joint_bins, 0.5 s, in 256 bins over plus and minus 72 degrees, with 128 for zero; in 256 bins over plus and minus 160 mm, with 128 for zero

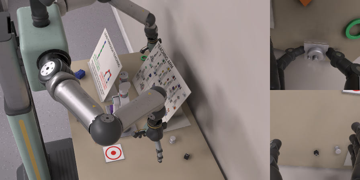R joints 120 74 -130 118 -76 2 33, 418 -407 200, 0 1 -100, -15 99 1, 126, tips 0 -74 144, 23 72 147, 0 72 146, -23 72 147. L joints 88 28 -126 60 -48 6 53, 688 311 57, 21 4 -98, -25 97 -1, 36, tips 0 29 144, 23 -85 142, 0 -25 146, -23 -85 142. Torso joints 700. Base. Camera 63 -1231 1432, 22 67 -71, 96 -28 3

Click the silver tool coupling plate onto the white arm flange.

128 128 128 128 128 128 128 254 128 128 128 128 128 128 128 128 128 128 128 128 158 160 129 172 114 128 92 41 128 119 123 128 128 128 128 139 118 128 130 129 128 128 128 128
